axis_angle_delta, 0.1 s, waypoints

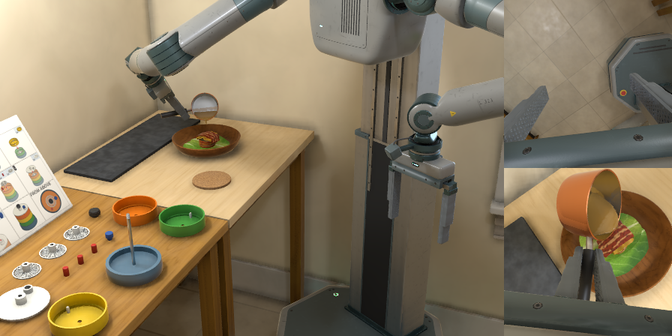R 245 -626 118, -57 0 -82, 26 95 -18, 17. L 266 405 153, 0 0 -100, 0 -100 0, 128. Base. Camera 1279 1197 877, -53 -74 -42, -80 59 -3

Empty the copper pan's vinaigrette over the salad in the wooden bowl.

right position: 0.3 0.5 -0.1; rotation: -0.82 0.57 0.00 11.0; gripper: 0.0
left position: 0.0 0.0 0.0; rotation: -0.54 0.73 -0.43 0.1
base: 0.0 0.0 0.0
